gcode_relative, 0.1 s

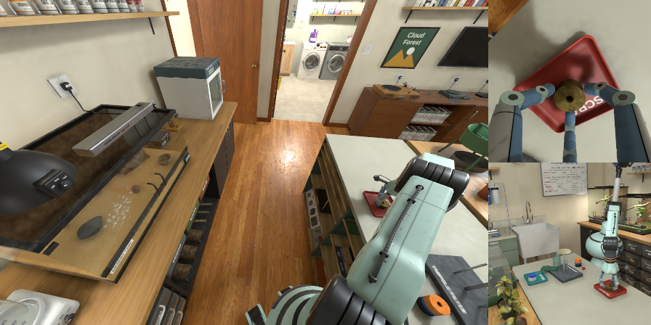R 178 -648 31, 0 1 -100, -11 -99 -1, 52, tips 0 -34 146, 30 16 146, -28 17 146. Base. Camera 47 176 738, 66 -29 -69, -41 -91 0

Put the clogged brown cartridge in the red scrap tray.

G91 G1 X0.0 Y0.0 Z0.0 A0.0 B0.0 C0.0 S56.1
M100 (thumb) 0.0 -1.2 0.1
M100 (index) 0.9 1.1 0.1
